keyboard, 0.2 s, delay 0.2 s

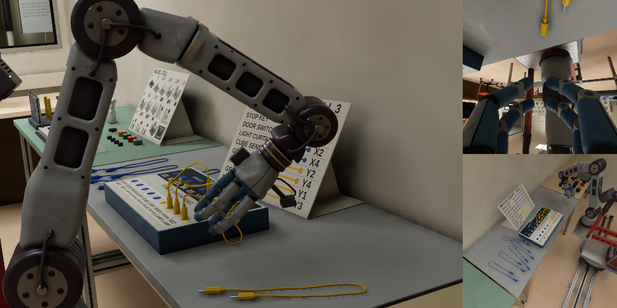R -63 365 1034, -76 65 -1, 4 4 -100, 18, tips 18 -17 147, 18 17 146, -18 17 146, -18 -17 146. Base. Camera 510, -1 23 97, 100 6 0

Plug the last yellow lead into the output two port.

> f18 s1
